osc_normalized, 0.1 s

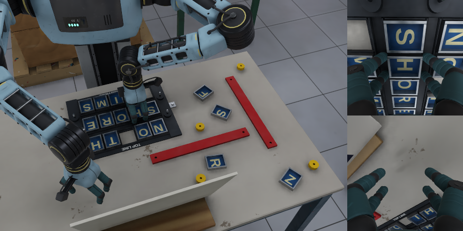R 570 -31 65, -1 0 -100, -48 -88 1, 65, tips 19 -41 131, 19 41 131, -19 41 131, -19 -41 131. L 279 111 20, 0 0 -100, 98 19 0, 56, tips 19 36 131, 19 -36 131, -19 -36 131, -19 36 131. Base. Camera 1016 137 900, -62 8 -78, 13 99 0

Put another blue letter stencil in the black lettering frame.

[0.000, 0.005, 0.002, 0.000, 0.000, 0.000, -0.18, 0.000, 0.000, 0.000, 0.000, 0.000, 0.000, 0.000, 0.000, 0.000, 0.000, 0.000, 0.000, -0.001, 0.001, 0.044, 0.000, 0.000, 0.000, -0.16, 0.000, 0.012, -0.001, 0.000, -0.011, 0.000, 0.000, -0.011, 0.000, 0.000, 0.010, 0.000, 0.000, 0.000, 0.000]
